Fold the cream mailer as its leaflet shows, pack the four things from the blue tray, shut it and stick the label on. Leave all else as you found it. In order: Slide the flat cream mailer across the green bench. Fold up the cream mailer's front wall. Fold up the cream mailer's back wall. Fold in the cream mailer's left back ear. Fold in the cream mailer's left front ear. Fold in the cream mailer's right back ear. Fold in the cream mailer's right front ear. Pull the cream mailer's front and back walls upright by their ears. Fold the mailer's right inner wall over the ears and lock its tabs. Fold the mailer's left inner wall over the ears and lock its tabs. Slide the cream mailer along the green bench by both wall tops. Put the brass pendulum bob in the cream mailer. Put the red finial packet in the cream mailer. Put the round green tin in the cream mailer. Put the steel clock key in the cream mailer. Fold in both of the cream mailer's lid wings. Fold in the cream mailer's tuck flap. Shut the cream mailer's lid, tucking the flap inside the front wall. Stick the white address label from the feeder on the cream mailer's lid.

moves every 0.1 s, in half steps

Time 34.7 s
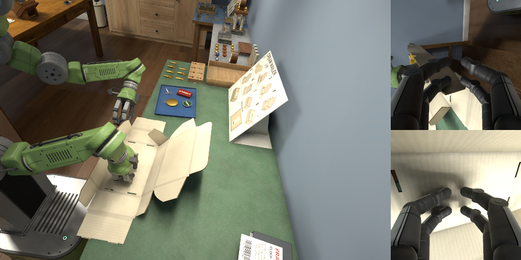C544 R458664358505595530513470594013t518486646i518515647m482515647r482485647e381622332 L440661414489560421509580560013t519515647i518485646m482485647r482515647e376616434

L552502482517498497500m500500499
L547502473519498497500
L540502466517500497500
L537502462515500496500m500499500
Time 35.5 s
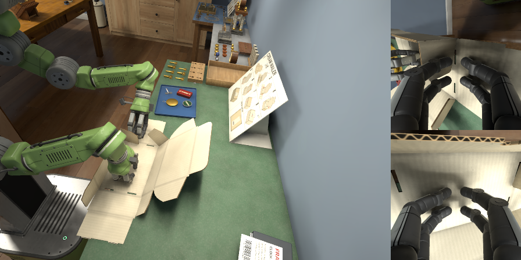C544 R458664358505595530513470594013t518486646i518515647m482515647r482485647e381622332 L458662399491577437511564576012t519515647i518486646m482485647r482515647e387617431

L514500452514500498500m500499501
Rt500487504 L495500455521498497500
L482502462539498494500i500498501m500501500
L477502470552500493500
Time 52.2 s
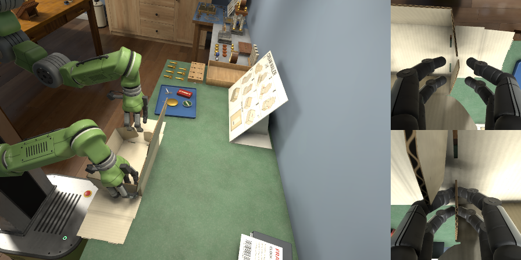C544 R465663337537593495514500599000t518494647i518507647m482507646r482493646e369626331 L461645397506600500508500600031t518524646i518476647m482476647r482524646e388607418

L505562507500480502500
L504568503500492500500
L502544500
hold
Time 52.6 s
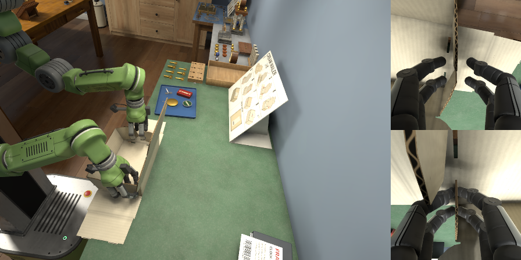C544 R465663337536593495514500599000t518494647i518507647m482507646r482493646e369626331 L462657398504600500499500600031t518524646i518476647m482476647r482524646e387613418

L500502500
Lt500498500i500503500m500503500r500498500
Lt500495500i500505500m500505500r500496500
Li500505500m500505500r500496500
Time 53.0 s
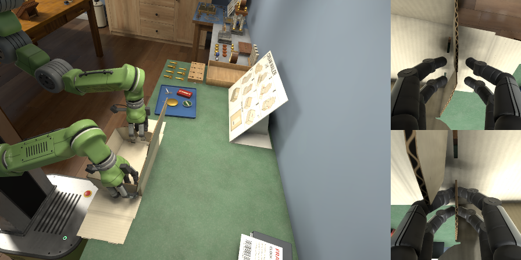C544 R465663337537593495514500599000t518494647i518507647m482507646r482493646e369626331 L462658398505600500499500600027t518522646i518479647m482479647r482522646e387613418

Lt500496500i500505500m500505500r500496500
Lt500496500i500505500m500505500r500496500
Lt500496500i500505500m500505500r500496500
Lt500496500i500505500m500505500r500496500
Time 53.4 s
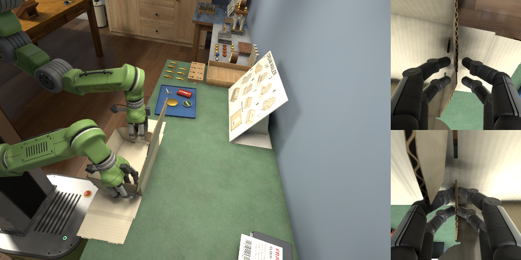C544 R465663337537593495514500599000t518494647i518507647m482507646r482493646e369626331 L462658398505600500499500600015t518516646i518484647m482485647r482517646e387613418

Lt500496500i500505500m500505500r500496500
Lt500496500i500505500m500505500r500496500
Lt500496500i500505500m500506500r500496500
Lt500496500i500505500m500506500r500496500
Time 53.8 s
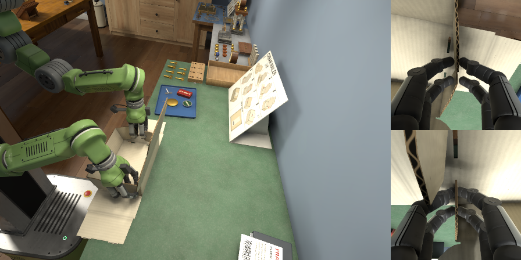C544 R465663337537593495514500599000t518494647i518507647m482507646r482493646e369626331 L462658398505600500499500600006t518512646i518490647m482490647r482513646e387613418

Lt500496500i500505500m500505500r500496500
Lt500495500m500501499r500498500
Lt500498498i500505497m500506497r500496498
Lt500494496i500511494m500512494r500489495
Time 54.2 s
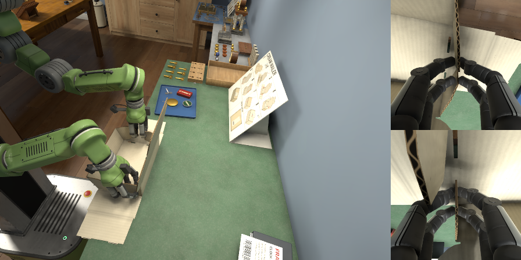C544 R465663337537593495514500599000t518494647i518507647m482507646r482493646e369626331 L462658398505600500499500600000t518508647i518492647m482493647r482511647e387613418

Lt500490494i500517490m500518491r500484492
Li500516492
L505506493500506500500i500515493m500516492
L511514484500510500500
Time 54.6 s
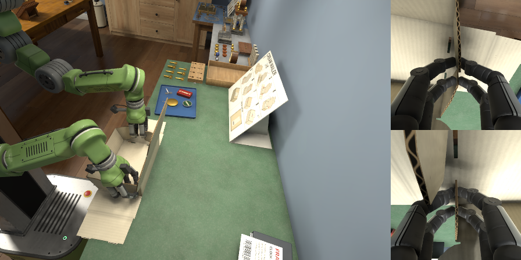C544 R465663337537593495514500599000t518494647i518507647m482507646r482493646e369626331 L462658398505600500500500600000t518508646i518494646m482495646r482510646e387613418

L510520477500512500500
L508526477500514500500m500512494
L506530479500514500500m500510496
L503532482500510500500
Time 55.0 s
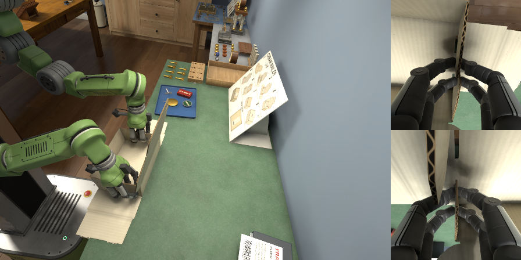C544 R465663337537593495514500599000t518494647i518508647m482506646r482492646e369626331 L464660393506600500510499599000t518508645i518494646m482497644r482511645e389614417

L500534488500506502500
L499534496
L498532500
L496530501
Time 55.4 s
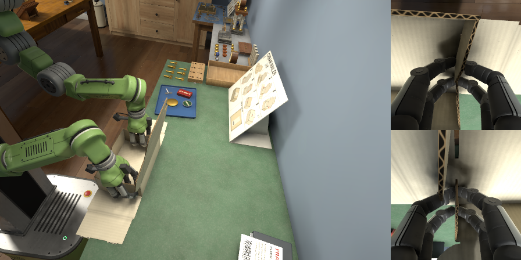C544 R465663337537593495514500599000t518494647i518507647m482506646r482492646e369626331 L465664391506600500513500599000t518508645i518494646m482496645r482509644e389615416

L495526503
Lm500515493r500486495
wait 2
Rt500507497i500490496m500493497r500508497 Lt501482491i500527484m500526485r500475488
Rt500501500i500499500m500499500r500501500 Lt501472482i500540469m500538470r500461474
Rt500499500i500501500m500501500r500499500 Lt501469479i500543464m500542465r500458469
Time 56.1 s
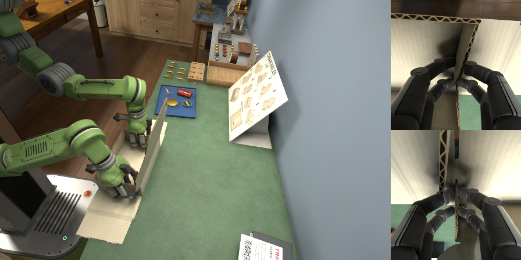C544 R465663337537593495514500599000t518494647i518508647m482507646r482492646e369626331 L465664392507600499513500599000t518507645i518494645m482497645r482509644e389615416

Rt500498500i500502500m500501500r500499500 Li500543464m500542465r500458469
R498518500t500497500i500503500m500502499r500498499
Rt500496501i500504501m500503500r500498500 Lt501470479
Rt500488501i500510501m500509500r500491500
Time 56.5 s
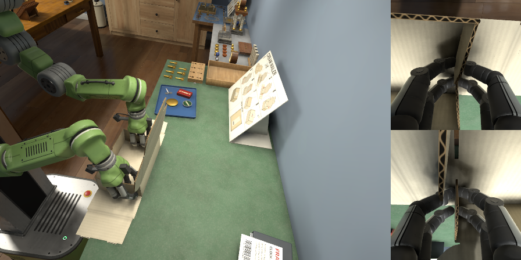C544 R465663337537593495514500599000t518493646i518509646m482509646r482489646e369626331 L465664392506600499513500599000t518506645i518495645m482497644r482508643e389615416

Rt501480501i500518501m500514501r500487500
Rt501473500i500526501m500517501r500484500
Rt501474500i500526501m500511500r500490500
Rt501480501i500522501
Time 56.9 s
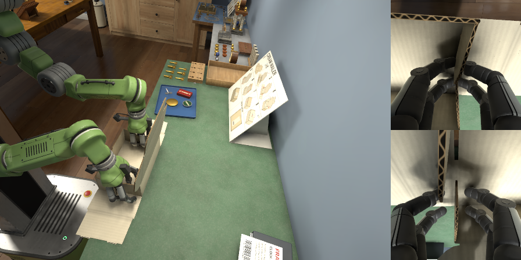C544 R465663337537593495514500599037t518472645i518524644m482525647r482474646e369626331 L465664392506600499513500599000t518506645i518494645m482497644r482508643e389615416

Rt501488501i500517502m500502500r500499500
Rt500498502i500503502
Rt500502502i500499502
Ri500498502
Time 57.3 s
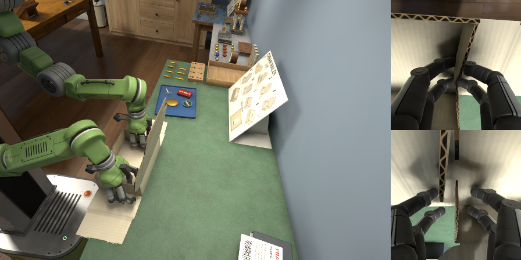C544 R465663337537593495514500599050t519465646i518531645m482527647r482473646e369626331 L465664392506600499513500599000t518506645i518494645m482497644r482508643e389615416

Rt500504501i500497501
hold
Rt500505500i500496501
hold
Rt500505500
Rt500505500
Rt500505500
Rt500505500
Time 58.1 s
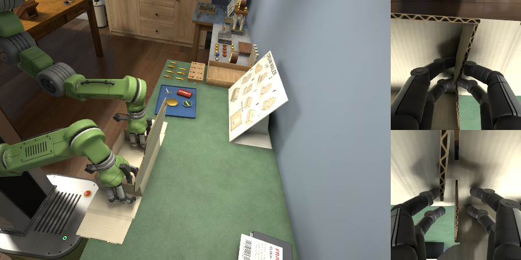C544 R465663337536593495514500599047t518468647i518530646m482527647r482473646e369626331 L465664392506600499513500599000t518506645i518494645m482497644r482508643e389615416

Rt500507499i500490499m500490498r500509498
Rt500518495i500475493m500476492r500524492
Rt500527490i500462485m500465484r500535484
R492512499499500504500t500521493i500473490m500480491r500521491
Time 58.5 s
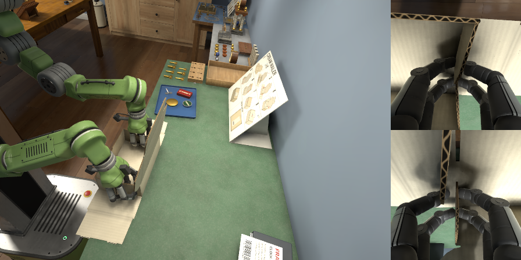C544 R465664337536593495514500599001t518489640i518506639m482506640r482492640e369626331 L465664392506600499513500599000t518506645i518495645m482497644r482508643e389615416

R480498497502500512500t501488505i500519506m500522507r500479507
R466494498504502523500t500479508i500526508m500527508r500475508
R457494501503504529500i500526506m500527506r500474506
R466496510502502525500t500495501i500508501m500508501r500492501
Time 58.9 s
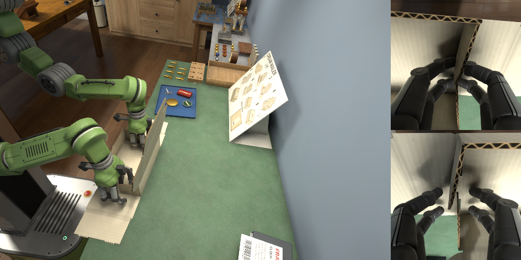C544 R457663337521598496516501599044t518471647i518531647m482532647r482468648e370624331 L465664392506600499513500599000t518506645i518495645m482496644r482508643e389615416

R486498524502500512500t500501499i500499499m500498499r500502499
R503500533501500504500i500496499
R507500532i500497500m500497500
R504500523t500501500
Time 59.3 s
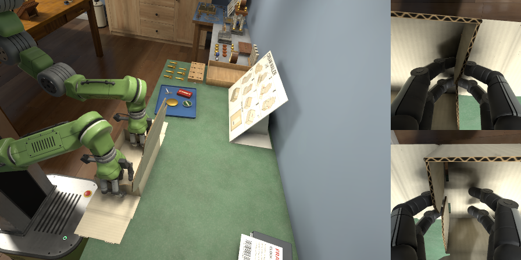C544 R456663343517598497516501599041t518470647i518528647m482528647r482472647e373622333 L465664392506600499513500599000t518506645i518495645m482497644r482508643e389615416

Rt500503500m500499500r500501500
R500494502
R499482492r500504500
R498460486t500504499
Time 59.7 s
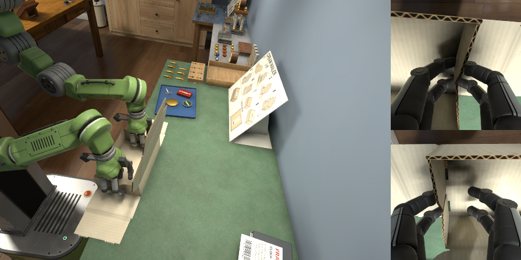C544 R456660342517598497516500599038t518473647i518527647m482527647r482473647e373622333 L465664392506600499513500599000t518506645i518495645m482496644r482508643e389615416

R495434483
R488420476504500501500t500499500r500499500
R480416460512500500500r500499500
R470438440531498497500t500496500i500502500m500502500r500497500
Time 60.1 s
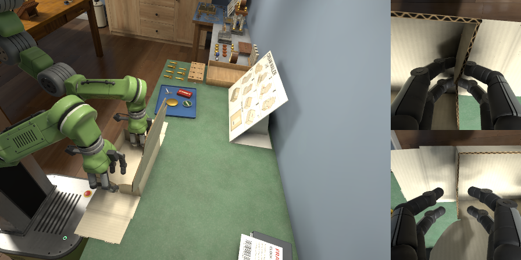C544 R453643336519598504515493599038t518473647i518527647m482527647r482473647e373616331 L465664392506600499513500599000t518506645i518495645m482496644r482508643e389615416

R460476422556494493500
R455504415573492490500t500496500i500504500m500504500r500496500
R453512415579494487500e465510456
R451520415575494486500t500497500i500504500m500503500r500497500
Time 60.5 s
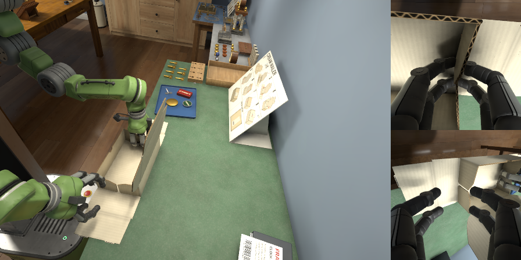C544 R443643319525580554508443582046t518469646i518531647m482531647r482469647e364616321 L465664392506600499513500599000t518506645i518495645m482497644r482508643e389615416

R450534412567494485500m500502500
R447548416556498483500
R446562424538502482500r500499500
R448576434523504484500
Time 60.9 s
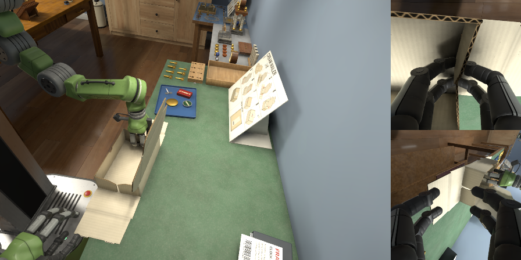C544 R431653302534551579497417555050t518467646i518533647m482532647r482468647e362617312 L465664392506600499513500599000t518506645i518495645m482497644r482508643e389615416

R453586443514504486500
R468596460510504489500
R487608484
R505608507500500500500
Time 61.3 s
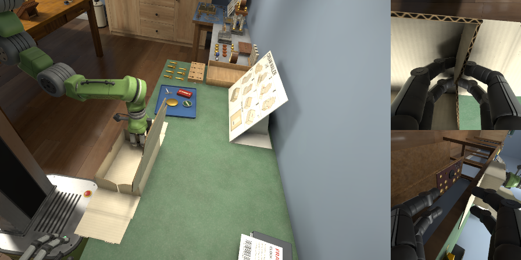C544 R426674295539542582492413548050t518467646i518533647m482532647r482467647e362623306 L465664392506600499513500599000t518506645i518495645m482497644r482508643e389615416

R516598525
R522572540
R528538551
R525512547
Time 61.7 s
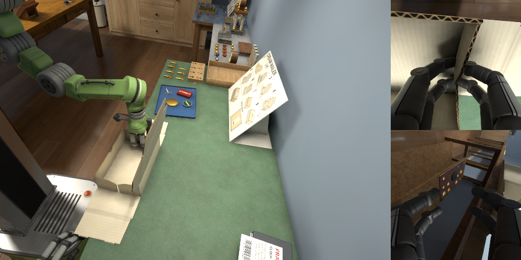C544 R431687303538542582492413548050t518467646i518533647m482532647r482467647e364628306 L465664392506600500513500599000t518506645i518495645m482497644r482508643e389615416

R514498525
R503476505
R501444494
R500420498t500501500i500499500r500501500
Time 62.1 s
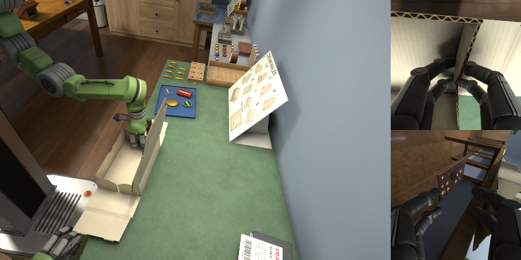C544 R432679304539543581493414550050t518467646i518533647m482532647r482467647e362628310 L465664391506600500513500599000t518506645i518495645m482497644r482508643e389615416

R502408511
R506406523500498502500i500498500m500498500r500502500
R514412535497496506500t500507499i500490498m500490498r500510498
R527422547494494511500t500516496i500477493m500477493r500523493
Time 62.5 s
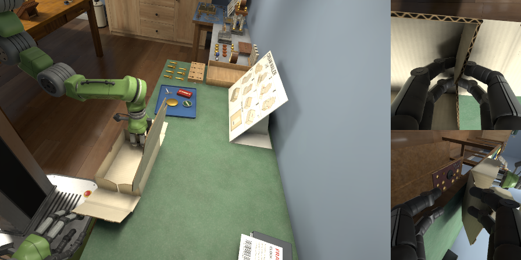C544 R433659309536547580495415552038t518472646i518526646m482525645r482474646e359624315 L465664392506600499513500599000t518506645i518495645m482497644r482508643e389615416

R541430558495490519500t500528490i500462484m500463484r500538484e519482507
R552442566496488524500t500523492i500469487m500471488r500531487
R561456573498486524500t500490505i500515507m500518508r500484507
R556474576501488520500t500486507i500521510m500524510r500483508
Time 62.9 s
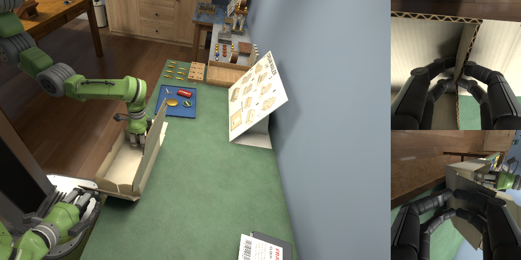C544 R444648324520554581504416555010t518484644i518510642m482512643r482488643e366620315 L465664392506600500513500599000t518506645i518495645m482497644r482508643e389615416

R549488573501490516500m500526509
R533494556502494512500m500517504
R515498529m500511501
Rm500506500
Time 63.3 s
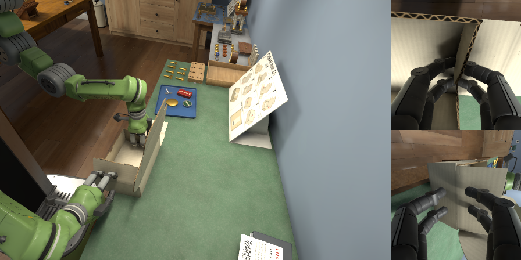C544 R450647333513555583509416554029t518477647i518522646m482529648r482477647e373618316 L465664392506600499513500599000t518506645i518495645m482497644r482508643e389615416

Rm500505500
Rm500503500
R500500510m500501500
R498502524500502500500m500499500
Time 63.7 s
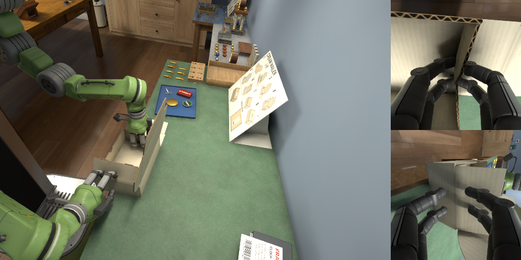C544 R450647334514555583509416554029t518477647i518522646m482528647r482477647e373618316 L465664392506600500513500599000t518506645i518495645m482497644r482508643e389615416

R499506532498502500500t500501500i500499500m500495500r500501500 L493518503500500500500
R499510528496502501500t500504499i500495499m500494499r500506499 L493512503500500498500
R499514520494500501500t500510497i500487496m500488496r500513496 L493506503499500494500
R498516512490498500500t500515495i500479493m500479493r500521492 L494500501499500492500
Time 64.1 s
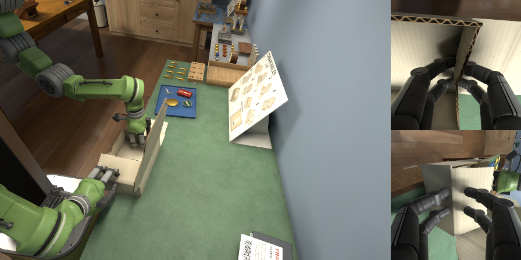C544 R450649338515557581510418556019t518484645i518519645m482518645r482484645e371619318 L465664392510600499513500599000t518506645i518495645m482497645r482508644e387616417

R497516506489500502500t500508497i500484495m500488496r500513495 L494498501499500494500
R497514506489500502500t500493502i500503502m500506503r500495502
R497518506492500501500t500489504m500509505r500491504
R497522506492498501500i500507503m500510505r500489504
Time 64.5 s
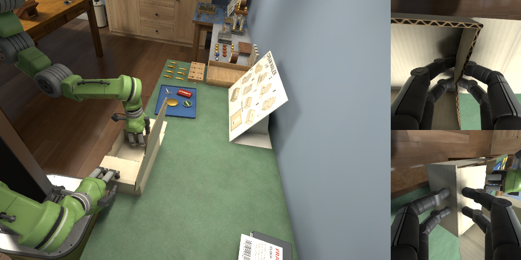C544 R450651338514562577511421561022t518481646i518519645m482520646r482482646e370620319 L464664392511599499513499599000t518507645i518495645m482497645r482509644e386617417

R497522508491498503500t500499501i500504503m500505503r500497501
R497522508491500503500
R496518510475500506500t500503499i500495499m500493498r500506498
R497512518445500511500t501500500i500495500m500495499r500501500
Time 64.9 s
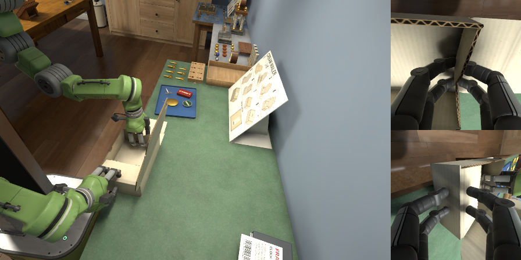C544 R450652338512572568512431571026t518482646i518524647m482524647r482483646e371619320 L464664392511599499513499599000t518507645i518495645m482497645r482509644e386617417

R498512524427500514500t500499500i500495499r500499500
R500514524422500515500i500495500m500495500
R501514518427500514500t500498500r500498500
R500514512435500511500r500498500
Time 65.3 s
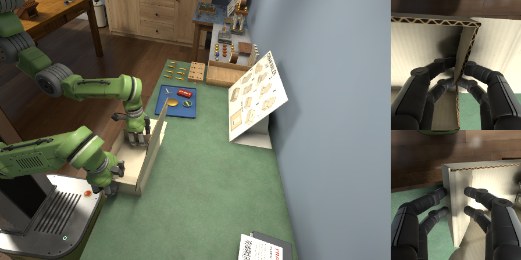C544 R451655342504598522517478596025t518479647i518520647m482521647r482480646e374616327 L464664392511599499513500599000t518506645i518495645m482497645r482509644e386617417

R499520508450500508500t500496500i500501500m500500499r500496500
R497528506467500505500i500502500m500502499r500496500 Lm500542464r500457467
R497532504481500503500t500496500i500504500m500504500r500495500
R498532502492500501500i500504500m500504500e503520507 Le498500500
